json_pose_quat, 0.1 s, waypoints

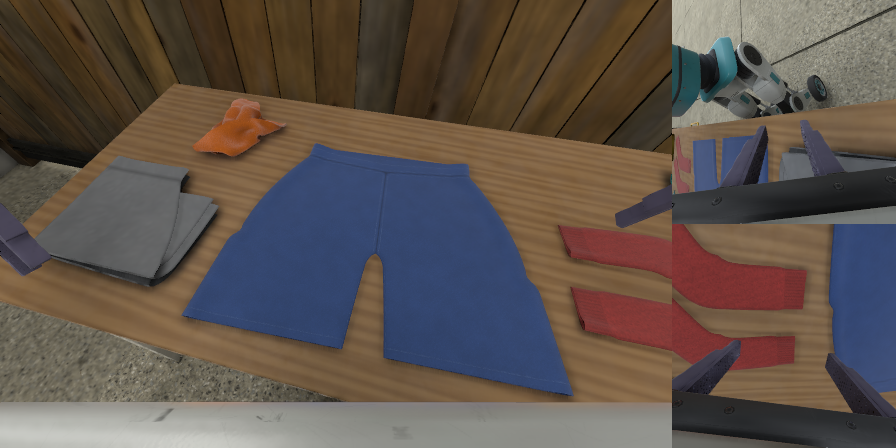R 384 -507 900, 18 14 -97, 30 93 19, 128. L 339 440 896, -49 -49 -72, 10 79 -60, 50. Base. Head 0 55. Camera 142 0 1266, 58 0 -81, 0 -100 0
{"right": {"position": [0.384, -0.507, 0.900], "rotation": [0.076, 0.160, 0.981, 0.085], "gripper": 0.128}, "left": {"position": [0.339, 0.440, 0.896], "rotation": [0.229, -0.126, -0.919, 0.297], "gripper": 0.050}, "base": [0.000, 0.000, 0.000], "head": [0.001, 0.952]}

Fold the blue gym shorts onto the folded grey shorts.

{"right": {"position": [0.421, -0.469, 0.890], "rotation": [0.106, 0.204, 0.963, 0.139]}, "left": {"rotation": [0.227, -0.126, -0.919, 0.296]}, "base": [-0.001, 0.000, 0.001], "head": [0.001, 0.961]}
